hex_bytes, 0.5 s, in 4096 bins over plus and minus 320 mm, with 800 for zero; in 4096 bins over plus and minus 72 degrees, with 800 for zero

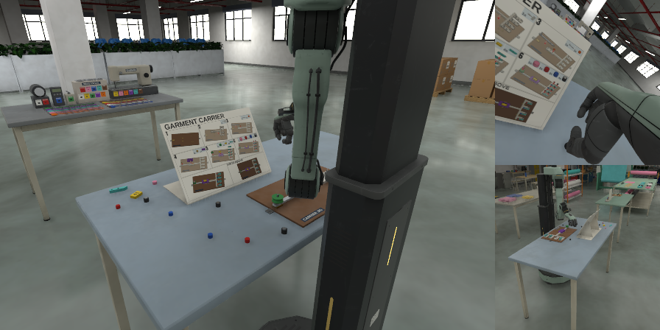R 146 397 1166, 0 100 8, -38 -8 92, 10, tips 22 35 129, 23 78 131, 8 52 89, -13 48 79. Base. Camera 1387, 0 40 92, 100 0 0

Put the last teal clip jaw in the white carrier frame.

A798087EC7FD7F38D1E9B800800800800800800800800800800800800800800800
